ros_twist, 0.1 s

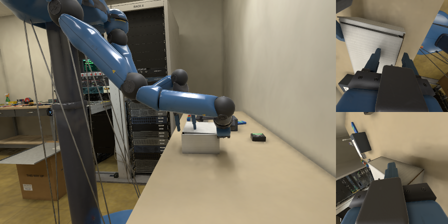R 640 -64 68, 7 76 -64, 0 -65 -76, 0. L 486 -51 101, 10 0 -99, -99 1 -10, 62. Base. Camera 545 -862 304, -17 97 -16, 99 16 -6

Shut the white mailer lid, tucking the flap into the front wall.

right_twist: {linear: {x: 0.000, y: 0.000, z: 0.000}, angular: {x: 0.00, y: 0.00, z: 0.00}}
right_gripper: {position: 0.000}
left_twist: {linear: {x: 0.000, y: -0.001, z: -0.021}, angular: {x: 0.03, y: 0.01, z: 0.00}}
left_gripper: {position: 0.062}
cmd_vel: {linear: {x: 0.000, y: 0.000}, angular: {z: 0.00}}
